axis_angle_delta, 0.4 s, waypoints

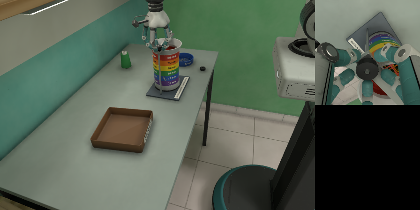R 634 -10 273, 0 0 -100, -5 -100 0, 42, tips 0 -29 146, 27 -9 147, 17 23 147, -17 23 147, -27 -9 147. Camera 317 868 671, 29 -74 -61, -95 -32 -6

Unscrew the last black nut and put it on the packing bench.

position: 0.0 0.0 0.0; rotation: 0.00 -0.01 -1.00 46.4; gripper: 4.1; thumb: 0.0 0.0 0.0; index: 0.0 0.0 0.0; middle: 0.0 -0.1 0.0; ring: 0.0 0.0 -0.1; little: 0.0 0.0 -0.1
